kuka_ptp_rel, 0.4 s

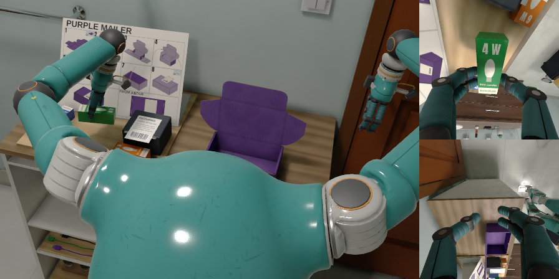R joints 106 69 -95 72 115 -80 -156, 560 -322 224, -1 12 -99, -100 2 1, 30, tips 0 -24 145, 12 23 147, -12 23 147. L joints 69 61 -47 70 63 -106 30, 533 454 134, -12 31 -94, -98 -21 5, 33, tips 0 25 145, 12 -25 146, -12 -25 146. Torso joints 470. Base. Camera -521 -92 995, 75 13 -64, 21 -98 4

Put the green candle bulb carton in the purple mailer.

L: PTP_REL {A1 13.14, A2 1.63, A3 -15.45, A4 8.32, A5 9.15, A6 -1.28, A7 -2.85}
L: GRIP(18.4)
